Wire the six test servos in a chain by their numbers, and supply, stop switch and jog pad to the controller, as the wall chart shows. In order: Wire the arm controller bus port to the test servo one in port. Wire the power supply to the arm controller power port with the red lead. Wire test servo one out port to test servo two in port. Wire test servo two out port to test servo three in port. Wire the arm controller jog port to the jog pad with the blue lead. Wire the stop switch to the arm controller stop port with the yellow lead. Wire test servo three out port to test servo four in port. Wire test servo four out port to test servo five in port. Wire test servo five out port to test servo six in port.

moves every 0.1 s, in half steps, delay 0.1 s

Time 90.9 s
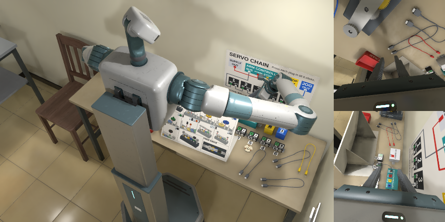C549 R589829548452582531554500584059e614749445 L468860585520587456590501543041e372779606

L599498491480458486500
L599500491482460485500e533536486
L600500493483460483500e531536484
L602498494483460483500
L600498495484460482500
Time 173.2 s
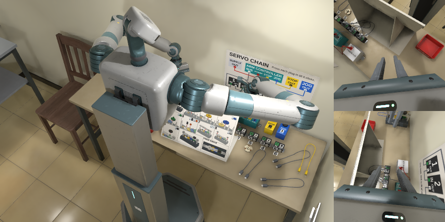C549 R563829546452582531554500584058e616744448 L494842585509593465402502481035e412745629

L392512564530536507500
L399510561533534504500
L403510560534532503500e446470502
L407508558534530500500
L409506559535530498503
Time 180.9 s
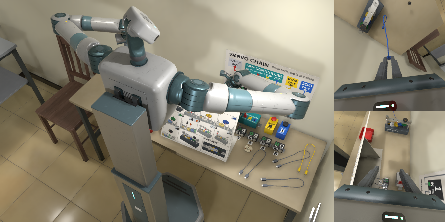C549 R537828561452582531554500584076e613753473 L420791640486590542405500469014e344723609

R379492566e461536624 L503418487470468486500
R379492566502500501505e453538622 L511420481470468486500
R381494567 L519428474470470483500
R381492567502502501504 L524432468469472481500
R381494567 L528436466468474479500
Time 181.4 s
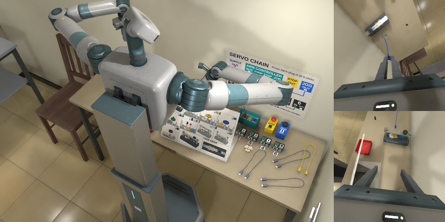C549 R514827575452582530554500584085e606759495 L421775637489597520414500449014e345719610

R381492567501500498505 L532436464470474477500
R381492567 L535438464471474476500
R381492567502500501505 L536438463471474476500
R382494566e407516599 L536438463471474473500
R384498564502500501504 L537436466472474471500
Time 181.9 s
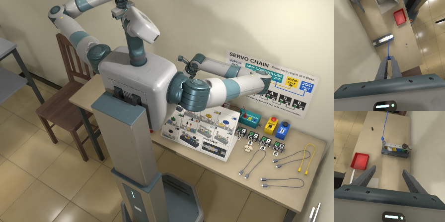C549 R485826592452582530554501584099e585767524 L428761630506600493428500431014e346715610

R388506562 L537436466475474471500
R392516561501500498503 L535438467478476471500
R405524554 L532444472481478473500
R423526545 L528452476484482476500
R446524530 L521464481487488481500
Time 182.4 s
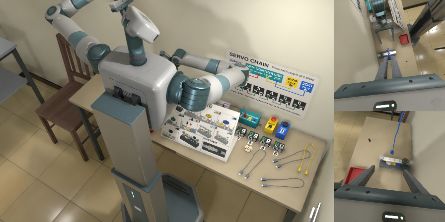C549 R462829607452582530554500584106e563770540 L436748623529593479442500419014e342714607

R465518520 L517476486492492488500
R482510509 L511486491
L505492494
L501496496498498499500
hold
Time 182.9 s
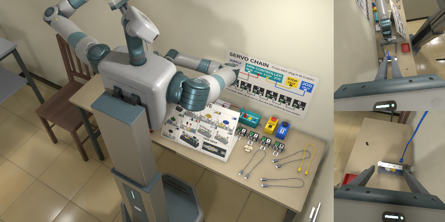C549 R455833610452582531554500584106e558772542 L438744622536590476445500416014e341715606

hold
hold
hold
hold
hold
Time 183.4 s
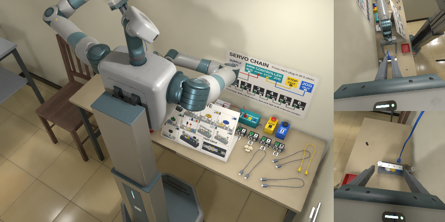C549 R455833610452582531554500584106e558772542 L438744622537590476446499416014e341715606

R503498497 L502498494
L504498493
R503498497
hold
hold
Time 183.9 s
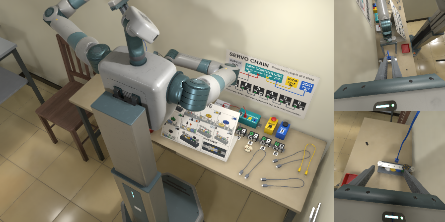C549 R456833610452582531554500584106e558772542 L438744621537590476446499416014e341715606

hold
hold
hold
hold
hold
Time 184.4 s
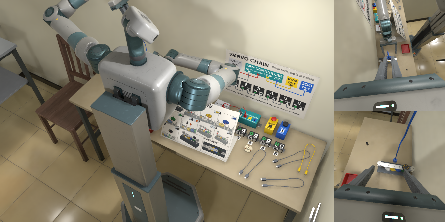C549 R456833610452582531554500584106e558772542 L438744621537590476446499416014e341715606

hold
hold
hold
hold
hold
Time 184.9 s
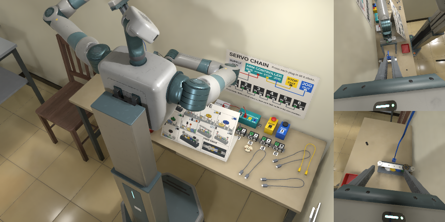C549 R456833610452582531554500584106e558772542 L438744621537590476446499416014e341715606

hold
hold
hold
hold
hold
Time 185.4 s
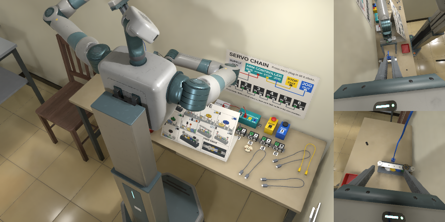C549 R456833610452582531554500584106e558772542 L438744621537590476446499416014e341715606

hold
hold
hold
hold
hold
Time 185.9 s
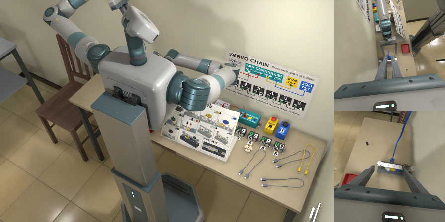C549 R456833610452582531554500584106e558772542 L438744621537590476446499416014e341715606

hold
hold
hold
hold
hold
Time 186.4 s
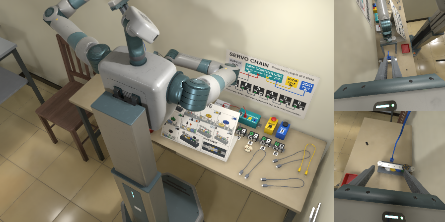C549 R456833610452582531554500584106e558772542 L438744621537590476446499416014e341715606

hold
hold
R493498502500502503482
R483500511502504504460
R468502523503508505460
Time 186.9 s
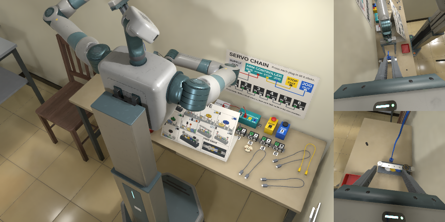C549 R454833611451582531555501584066e557773542 L438744621537590476446499416014e341715606

R457504529505510507464
R457504529
R463502526503506503500
R476498516
R486496507
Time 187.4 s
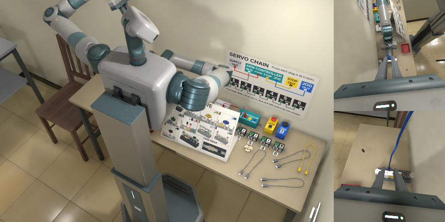C549 R446834618451579535559501581030e549776544 L438744621537590476446499416014e341715606

hold
R500498497502500501497
R500498497502500501470
hold
hold
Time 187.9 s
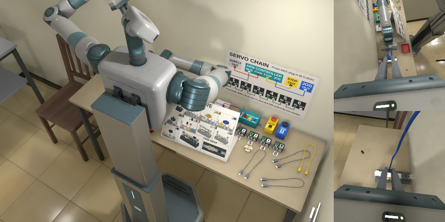C549 R446834618450579536559500581014e548776544 L438744621537590476446500416014e341715606

hold
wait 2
B500496500
B500487500
B501479501
B501480501
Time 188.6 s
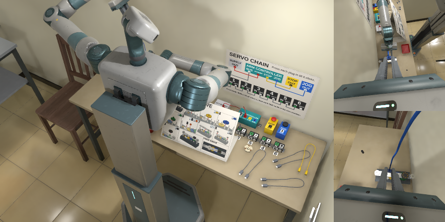C549 R447834617451579536559500581014e553776542 L440745620537590476446499416014e345715604

L509494492 B501489500
hold
hold
hold
hold
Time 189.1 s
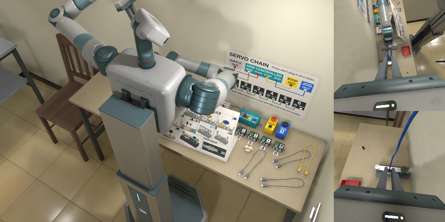C549 R453834614450579536559500581014e555776541 L446744617537590476446499416014e348715602

hold
hold
hold
hold
hold
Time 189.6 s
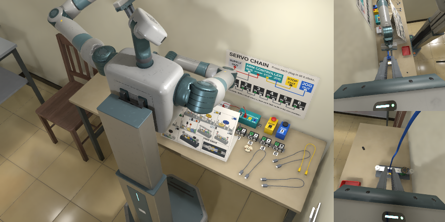C549 R453834614450579536559500581014e555776541 L446744617537590476446500416014e348715602

hold
hold
hold
hold
R512498492 L512500492
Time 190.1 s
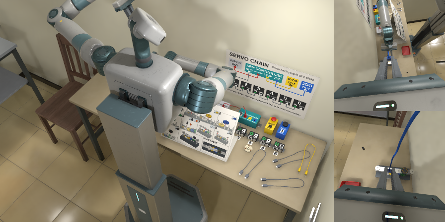C549 R452834615450579536559500581014e555776541 L445744618537590476446499416014e348715602

R524498486 L520502488
R547498474 L538504480
R568498466 L557506469
R591498454500498500500 L580510460498500499500
R609498445 L595512455
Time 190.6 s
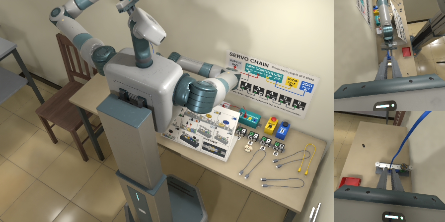C549 R460834610451579536559500581014e566777535 L452745614537590476446499416014e353714607

R619498438497498500500 L604514451498500496500
R624500437497498500500e603478433 L605516450e572494545
R624500437 L603516448
R622500435498498499500 L603516448500500497500
R622498435498498499500 L603516448498500496500
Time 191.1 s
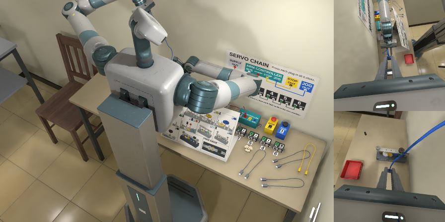C549 R487834597450579535558500581014e589773518 L474749604538589475446499416014e370713617

R624498437498496499500 L606516448
R625498438 L606516448e601496538
R625500438 L606516448500500497500e605492533
R624500437 L605514450500500497500
R624500437498498499500e564454408 L605514450
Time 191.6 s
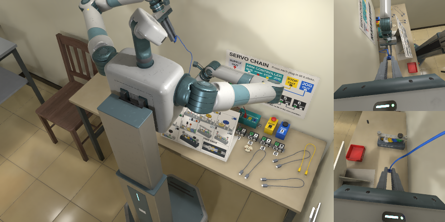C549 R511834585450580534557501582014e604767502 L495753594539588474446499416014e387713623

R622498438 L605516450498500496500
R622498438498498499500 L605516450
R622502438 L605518450
R622504438497498500500 L605518450500500497500
R624506437 L605520450500500497500e615508500
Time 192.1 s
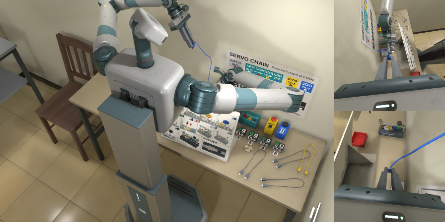C549 R541834570450580533556501583014e617757475 L521757582540587473446499416014e417713628

R622506438498498499500 L604520451498500496500e609506495
R622508438 L604520451
R621508440498498499500 L601522451
R621510440498498499500 L601522451500498497500
R621510440498498499500e506480440 L602522453
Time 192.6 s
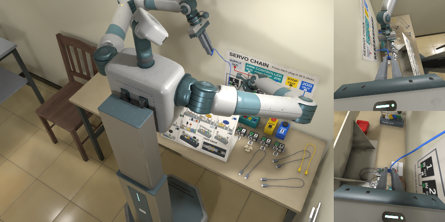C549 R566836558450581531555502583014e621752460 L542762573541587472446499416014e437714626

R621508440e505480447 L602522453498500496500
R621508440498498499500 L601522451
R621508440 L599522453498500496500e601516460
R619508438498498499500 L601522454e596514457
R619510438 L601522454e599514450
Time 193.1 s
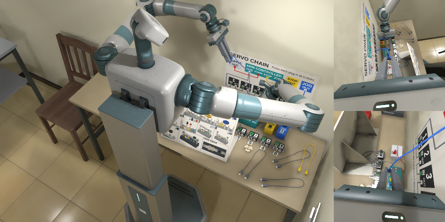C549 R593839545450581530554502584014e621749447 L565767562542586471445498416014e460717619

R619510438500498497500e499502489 L601522451500498494500e595518446
R621510440498498496500e500502497 L601522451
R621510440e501504508 L599522453
R613516443 L593530458500500497500
R600526448498498499500 L585540461500500497500
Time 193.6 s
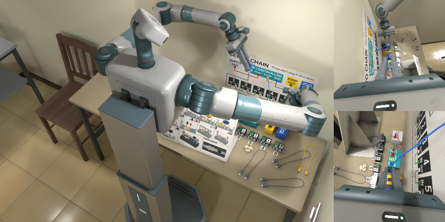C549 R620841531450582529553503585014e621748442 L588773551544585471446499416014e481720607

R579542459 L568558468498500496500
R560554469 L550576477
R534564481 L529598488
R516566490 L512614495498498496500e510576479
R504556495 L501626498e501580483
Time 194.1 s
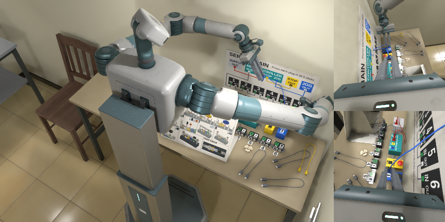C549 R639852522449582528552503585014e619757451 L604789544545584469446498416014e493734595

R500542497 L498632499498500496500e501584480
R496524499 L497634497e499584476
R496512499 L497636497500500497500
L497634497500500497500
L496634499500500497500
